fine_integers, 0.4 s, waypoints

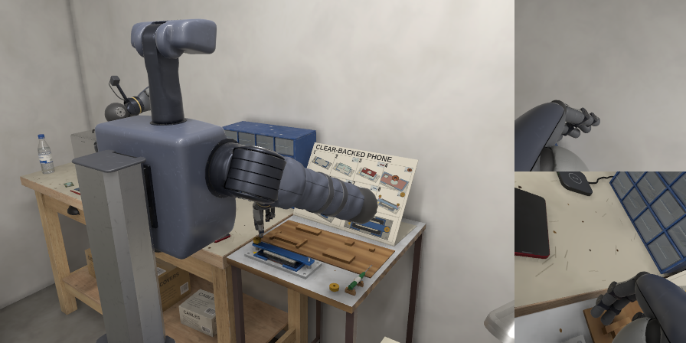R 451 69 65, 1 -1 -100, 74 67 0, 38, tips 15 20 124, 23 73 125, 7 73 125, -10 40 66, -21 39 59. L 434 407 526, 71 -68 17, -67 -73 -14, 96, tips 15 12 123, 21 -106 124, 4 -106 125, -13 -107 122, -28 -104 102. Base. Camera -552 -718 701, 74 59 -32, 61 -79 -4
45067,6908,6492,12648,28672,-48,3775,1493,2049,12445,2334,7341,12547,665,7306,12538,-969,4008,6586,-2094,3875,5936,43380,40651,52579,15850,-7728,19972,9600,1502,1196,12309,2112,-10563,12425,399,-10617,12530,-1257,-10691,12154,-2815,-10436,10223,0,0,0

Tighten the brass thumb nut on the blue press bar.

43440,6474,6466,5350,30944,-92,3796,1511,2084,12459,2334,7333,12550,665,7298,12542,-974,4009,6566,-2153,3869,5903,43374,40658,52572,15852,-7730,19978,9600,1501,1195,12310,2112,-10562,12425,398,-10616,12531,-1257,-10691,12153,-2816,-10435,10223,0,0,5
